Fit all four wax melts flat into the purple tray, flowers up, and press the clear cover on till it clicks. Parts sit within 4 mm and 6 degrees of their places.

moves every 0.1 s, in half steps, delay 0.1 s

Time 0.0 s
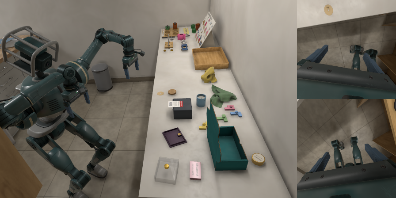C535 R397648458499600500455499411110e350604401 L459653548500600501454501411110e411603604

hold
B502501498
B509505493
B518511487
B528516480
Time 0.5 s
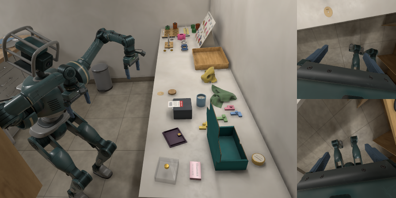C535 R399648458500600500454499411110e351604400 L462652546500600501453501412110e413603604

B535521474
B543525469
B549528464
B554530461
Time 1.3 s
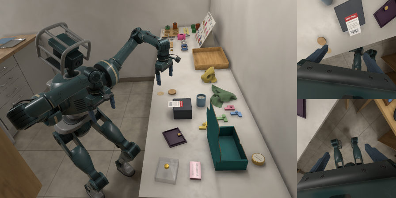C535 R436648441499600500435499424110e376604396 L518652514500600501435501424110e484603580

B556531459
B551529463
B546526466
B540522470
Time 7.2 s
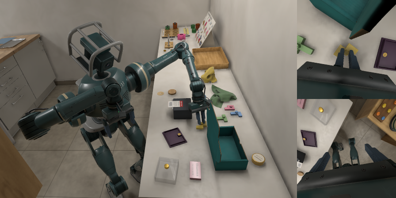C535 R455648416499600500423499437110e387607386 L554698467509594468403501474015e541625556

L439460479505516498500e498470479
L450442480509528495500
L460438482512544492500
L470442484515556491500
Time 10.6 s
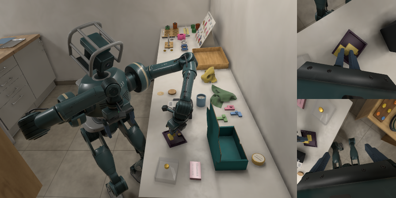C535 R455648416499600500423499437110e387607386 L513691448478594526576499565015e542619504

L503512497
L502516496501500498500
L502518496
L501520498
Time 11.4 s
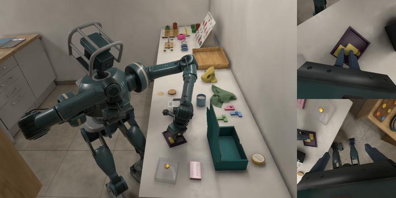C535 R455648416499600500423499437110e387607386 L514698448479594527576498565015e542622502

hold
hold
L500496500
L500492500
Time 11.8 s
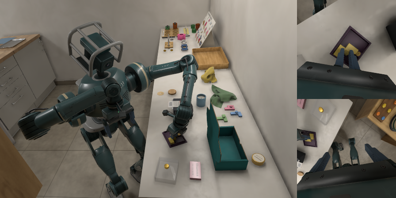C535 R455648416499600500423499437110e387607386 L514699448479594526576499565015e542622502

L500482500
L500476500
L500476500
L500480500
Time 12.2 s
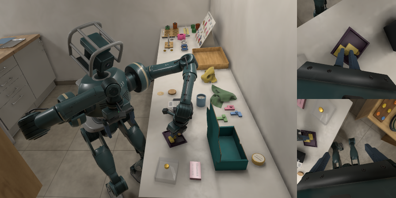C535 R455648416499600500423499437110e387607386 L514695448479594526576499565015e542620503

L500486500
L500492500
hold
hold
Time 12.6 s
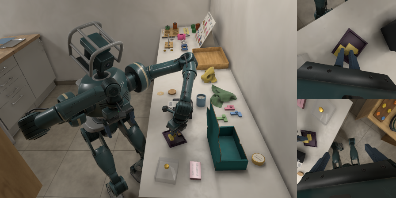C535 R455648416499600500423499437110e387607386 L514692448479594526576499565015e542619503

hold
L499500502 B501499500
L497500507 B503499500
L493500515 B507498500
L491502520 B510498500
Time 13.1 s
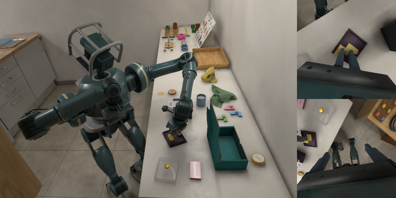C535 R455648415499600500423499437110e387607386 L514692448479594526576499565015e542619503

L492500518 B511497500
L493500516 B510498500
L492498514 B508498500
L496500509
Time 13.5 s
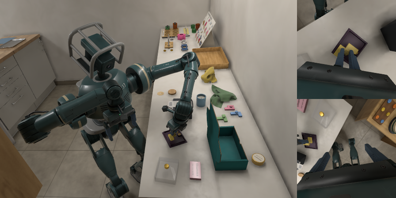C535 R458648411499600500423499437110e390607381 L514692448479594526576499565015e545618502

hold
hold
hold
hold
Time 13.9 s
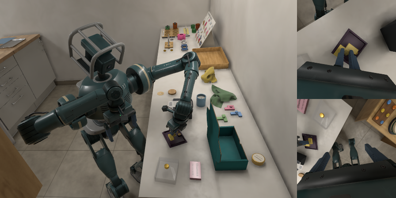C535 R458648410499600500423499437110e390607381 L514692448479594526576499565015e545618502

L500502500
L501504498
L499510497
L499516497500502500500
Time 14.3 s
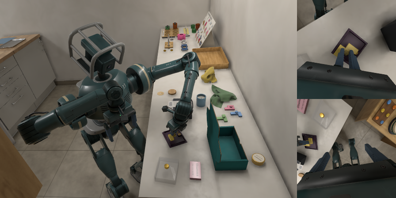C535 R458648410499600500423499437110e390607381 L514693448479594526576499565015e545619502

L501518498
L501518498
L500518500
L499520502
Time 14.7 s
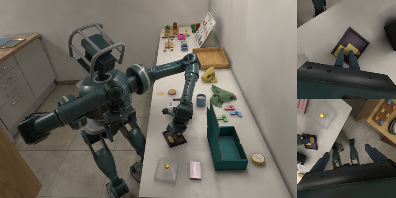C535 R458648410499600500423499437110e390607381 L514697447479594526576499564015e545620501

L500518500
L500512500
L500506500
L500504500
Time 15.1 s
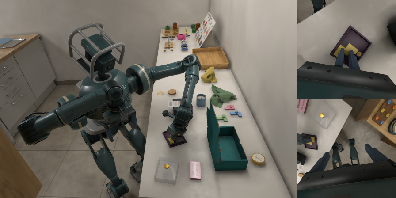C535 R458648410499600500423499437110e390607381 L514700447479594526576499564015e546621500

L500502500
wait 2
L500498500
hold
L501498498
L501498498500498500500
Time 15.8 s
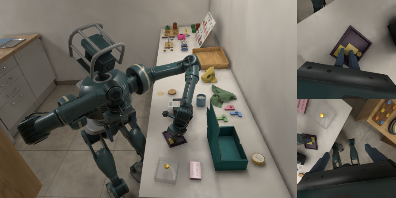C535 R458648410499600500423499437110e390607381 L514700447479594526576499564015e546622500

L498500499
L500502500
L500502500
L500502500500500500510
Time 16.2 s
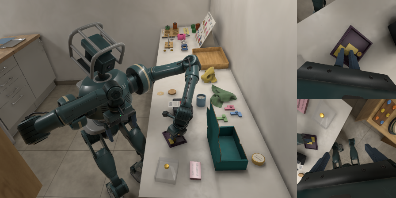C535 R458648410499600500423499437110e390607381 L514700447479594526576499565015e546622500

hold
hold
hold
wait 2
L500488500
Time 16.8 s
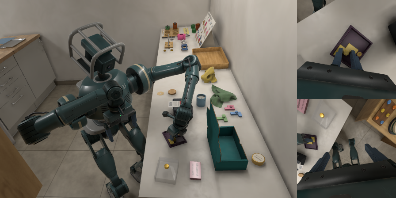C535 R458648410499600500423499437110e390607381 L514700447479594526576499565025e546622500

L501472503500498500509
L505438518502492496500
L514408537502486495500
L526394560502472490500
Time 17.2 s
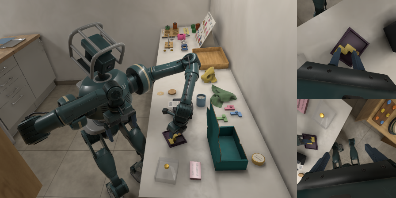C535 R458648410499600500423499437110e390607381 L515691450480594526573497568034e545616507

L539402579504460486500
L558420591506446481500
L572440593507436479500
L588464583507430479500e495528605
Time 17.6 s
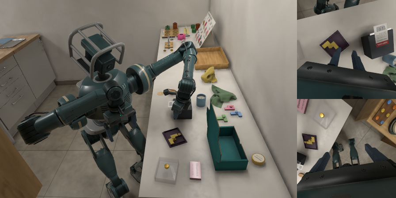C535 R458648410499600500423499437110e390607381 L523673465482596522551490585034e544611526

L599482568505428478500
L609502551504428480500
L617514537503426479500
L621524523502426481500
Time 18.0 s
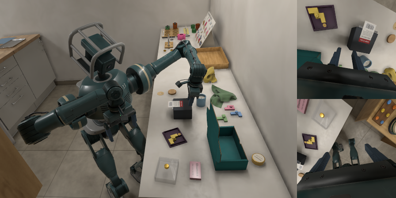C535 R458648410499600500423499437110e390607381 L546668480487598515492483598034e543619547

L627528515501424483500
L631530510501424483500
L630532508498426484500
L633536507498424484500e513506466
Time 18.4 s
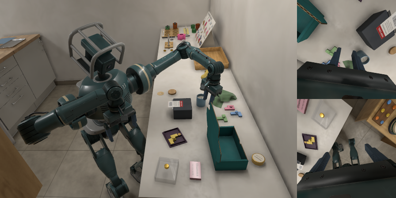C535 R458648410499600500423499437110e390607381 L572674483492599510440487579034e544620545

L632542508498424486500
L624550511495426487500
L615554516495430487500
L594556520496442489500
